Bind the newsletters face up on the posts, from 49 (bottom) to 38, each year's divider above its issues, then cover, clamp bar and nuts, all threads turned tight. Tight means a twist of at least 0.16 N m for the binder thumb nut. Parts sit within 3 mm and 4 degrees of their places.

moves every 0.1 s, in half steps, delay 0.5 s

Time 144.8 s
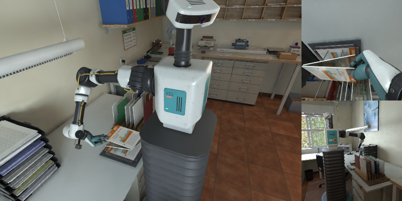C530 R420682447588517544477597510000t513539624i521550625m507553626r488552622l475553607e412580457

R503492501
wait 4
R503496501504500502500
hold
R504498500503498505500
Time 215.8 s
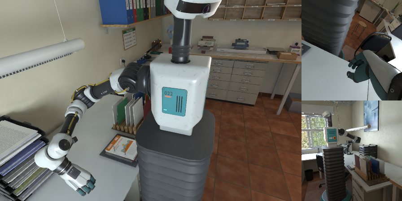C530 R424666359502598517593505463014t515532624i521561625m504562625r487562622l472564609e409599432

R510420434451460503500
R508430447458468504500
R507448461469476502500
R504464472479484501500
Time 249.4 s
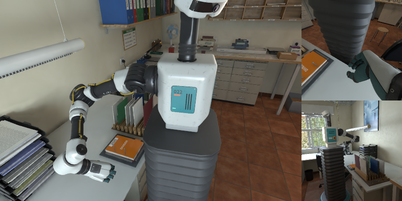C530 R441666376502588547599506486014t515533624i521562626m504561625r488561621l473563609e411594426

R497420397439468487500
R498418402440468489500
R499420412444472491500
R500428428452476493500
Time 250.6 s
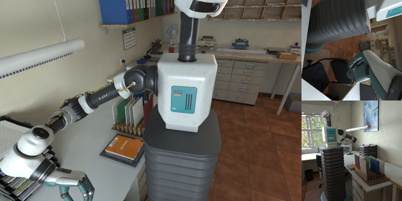C530 R441629319527583451588499547014t515533624i521562626m504561625r488561621l473563609e409599405

R497500495
hold
R497502495
hold
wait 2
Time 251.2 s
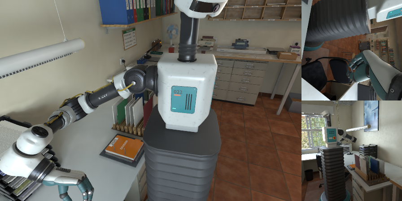C530 R441628318528582450588500548014t515533624i521562626m504561625r488561621l473563609e409598405

B498500498
B490501491
B479502480
B467504469
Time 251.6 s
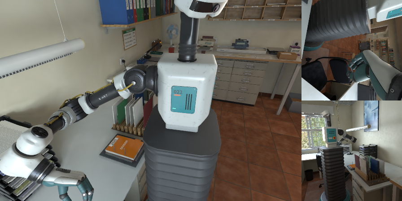C530 R441628318528582450588500548014t515533624i521562626m504561625r488561621l473563609e409599404

B456506459
R515488514 B446507451
B440508444
B435510439
R500498496500500500500 B433511437
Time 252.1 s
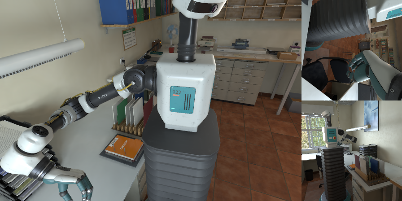C530 R439629322527582450589499546014t515533624i521562626m504561625r488561621l473563609e410598412

B432510436
B432510435
B436510438
B440509443
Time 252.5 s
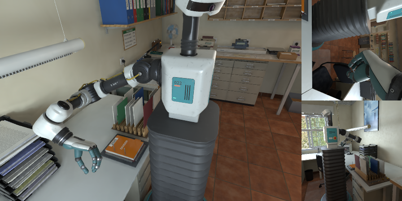C530 R438629356519582446594500534014t515533624i521562626m504561625r488561621l473563609e421596448

B445507449
B454506457
B463505465
B474503475
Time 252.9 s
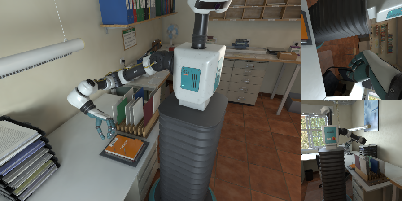C530 R444629400509582443599500515014t515533624i521562626m504561625r488561621l473563609e444599492

B486502486
B494500494
B494496493
B488491486
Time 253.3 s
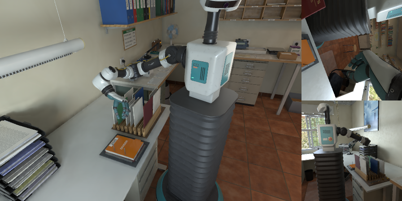C530 R455628435500582442600500500014t515533624i521562626m504561625r488561621l473563609e469599525

B480487477
B473483470
B468480464
B464478460
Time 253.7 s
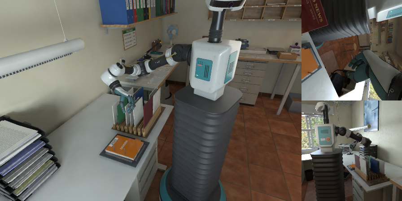C530 R459628445497582443600500495014t515533624i521562626m504561625r488561621l473563609e478600534

B463477458
B462476457
B465478459
B467480462
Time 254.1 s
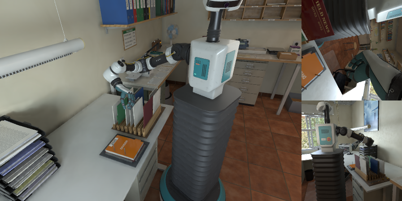C530 R459629460494582443599500489014t515533624i521562626m504561625r488561621l473563609e484597551

B472482468
B478486475
B484490482
B492495490
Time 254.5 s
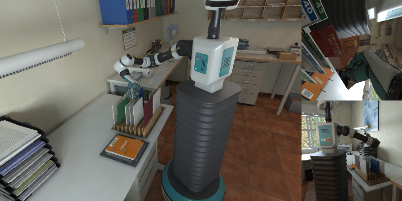C530 R464629492487582444597500477014t515533624i521562626m504561625r488561621l473563609e499598578

hold
hold
hold
hold
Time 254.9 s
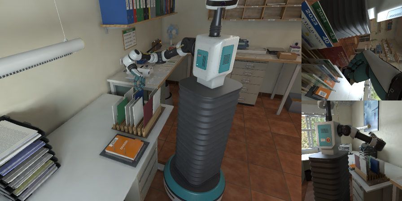C530 R471628517482582445595500468014t515533624i521562626m504561625r488561621l473563609e514598598

hold
hold
hold
hold
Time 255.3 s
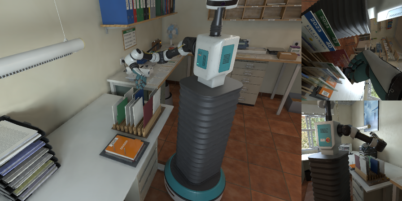C530 R472629520481582446594500466014t515533624i521562626m504561625r488561621l473563609e516599601

R501500497
R501508497
R502518499499498498500
R503536501499496494500
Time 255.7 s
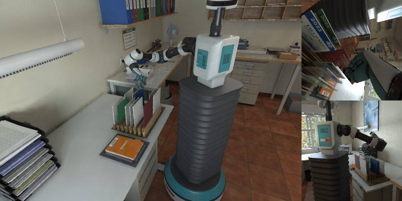C530 R472629521481582446594500466014t515533624i521562626m504561625r488561621l473563609e516598602

R502552503498494492500
R504564502498494492500
R505568501499494494500
R504560500
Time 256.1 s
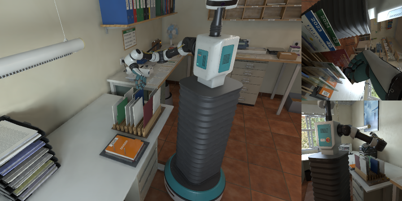C530 R472629521481582446594500466014t515533624i521562626m504561625r488561621l473563609e517598602

R504548500501498497500
R502538499
R502530499
R499522498
